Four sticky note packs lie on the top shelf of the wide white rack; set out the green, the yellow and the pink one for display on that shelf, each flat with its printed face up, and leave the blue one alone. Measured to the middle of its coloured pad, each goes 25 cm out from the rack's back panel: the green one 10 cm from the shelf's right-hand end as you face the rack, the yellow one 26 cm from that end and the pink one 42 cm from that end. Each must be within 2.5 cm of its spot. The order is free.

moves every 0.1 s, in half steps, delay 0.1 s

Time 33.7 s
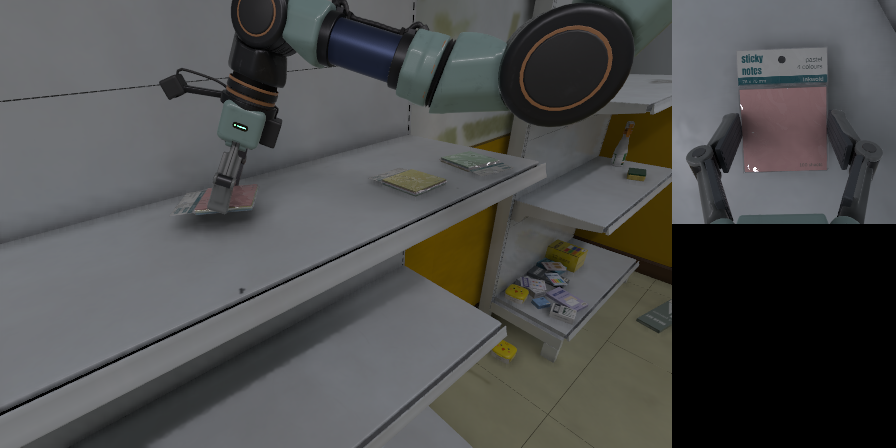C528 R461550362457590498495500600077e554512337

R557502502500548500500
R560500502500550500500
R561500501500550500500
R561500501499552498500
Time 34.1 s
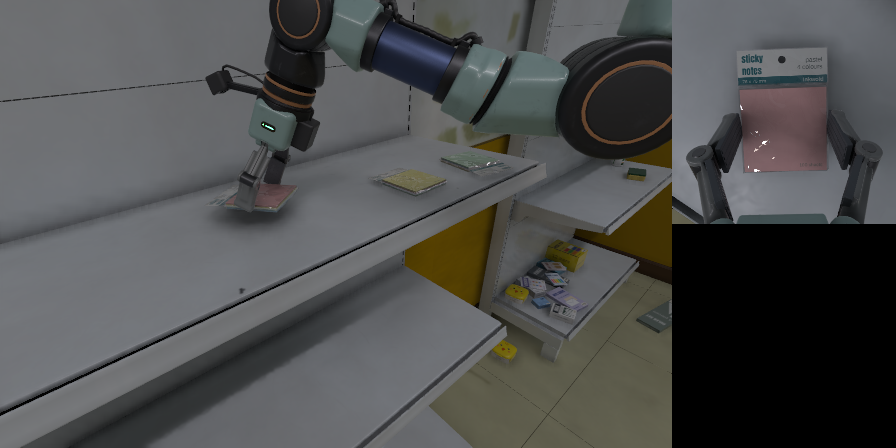C528 R473550362459590513530500595077e565519332

R561502501500552497500
R562502502502550499500
R568506500500548500500
R570510499500546500500
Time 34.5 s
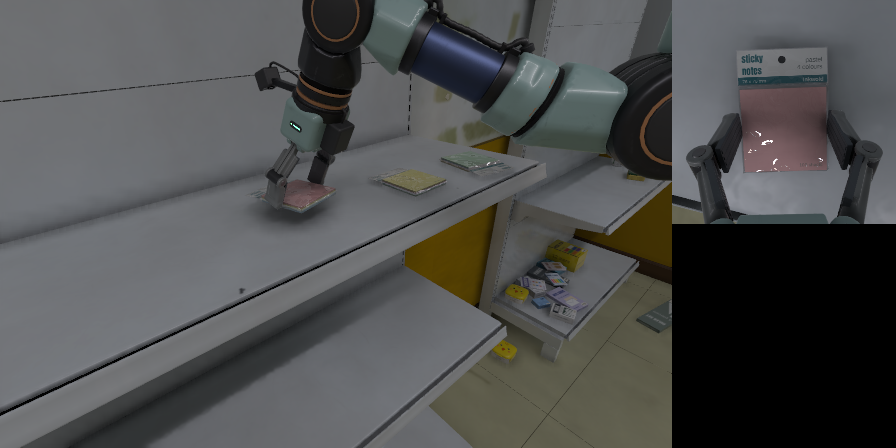C528 R487550362466590526563501578077e574523327

R563518500500538497500
R548524501500526497500
R530528502
R510524500500504500500
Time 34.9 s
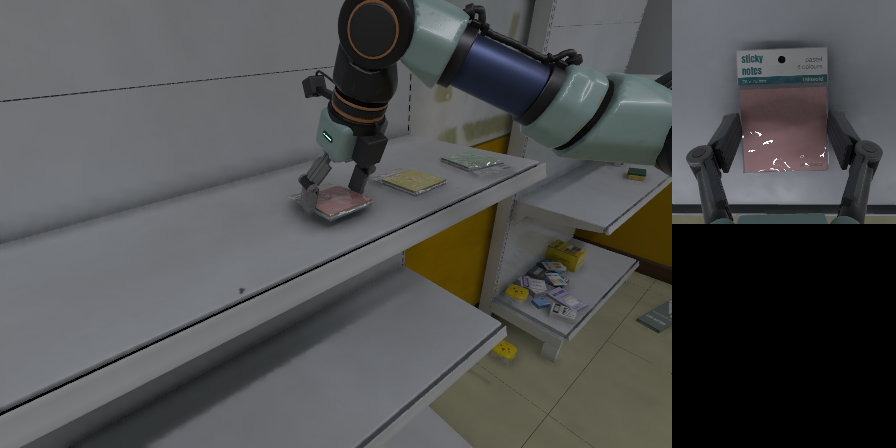C528 R499554362474591533580500561077e584525324

R502514499
hold
hold
hold
R500500500500500500519
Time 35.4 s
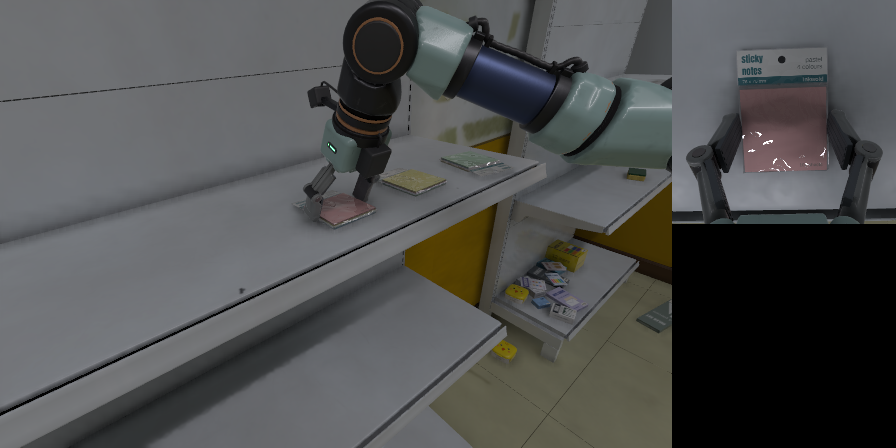C528 R500557362475591534580500560077e585525323

hold
hold
hold
hold
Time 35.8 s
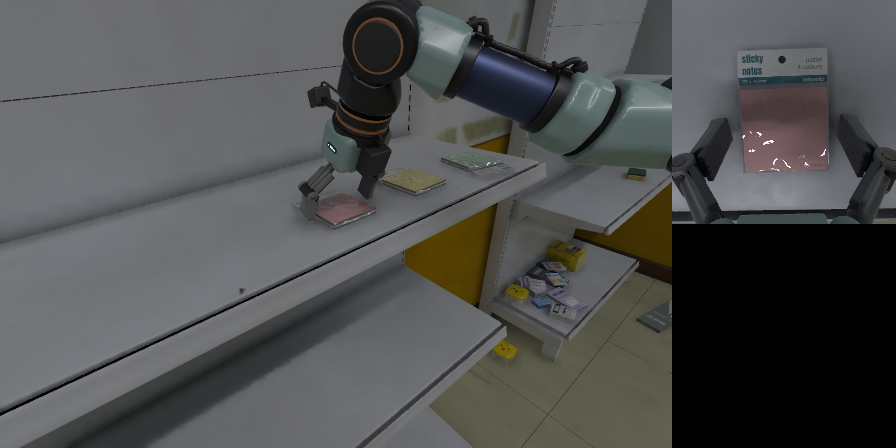C528 R500557362475591534580500560096e585525323

hold
R500494500
R500484500
R508466497
R521448489500500503500
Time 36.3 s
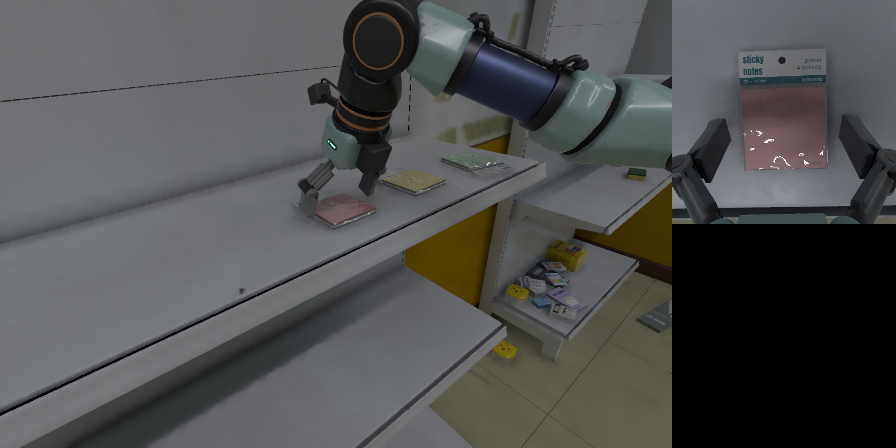C528 R500555362474591534580500560096e585525324

R539438482499500506500
R557438476496498508500
R565446473496498508500
R566454474498498507500
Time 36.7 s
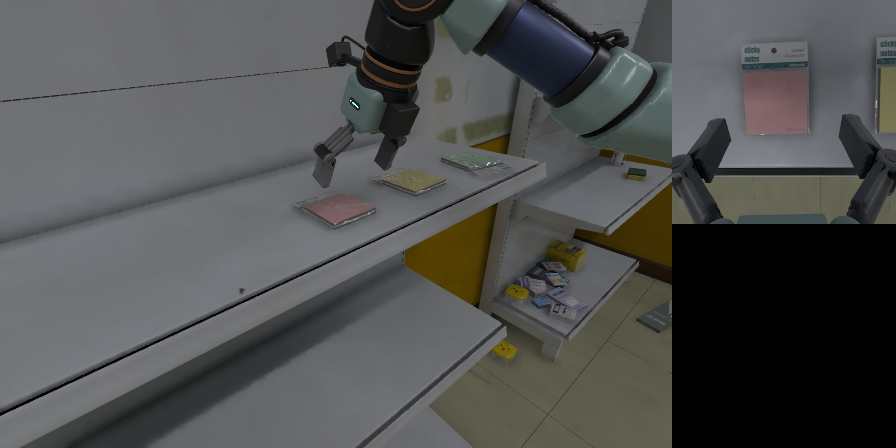C528 R508542359470590532580504560096e590526322

R554466479496498505500
R539478485
R521488491
hold
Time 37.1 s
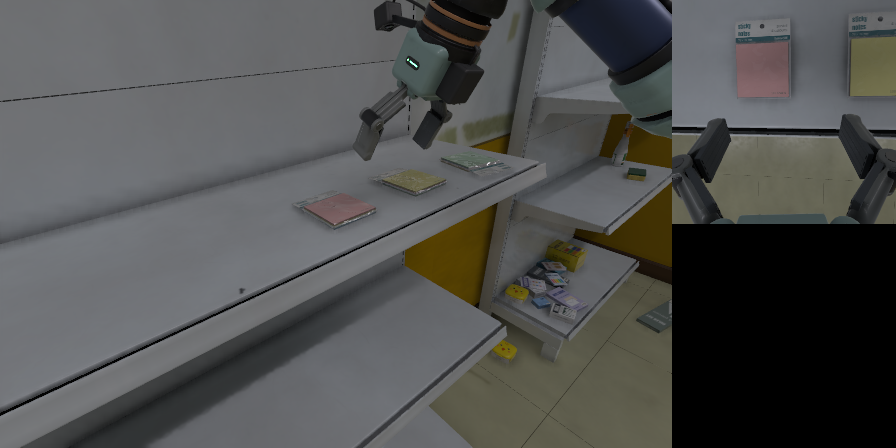C528 R519535354466589530578509562096e600527320

hold
hold
hold
hold
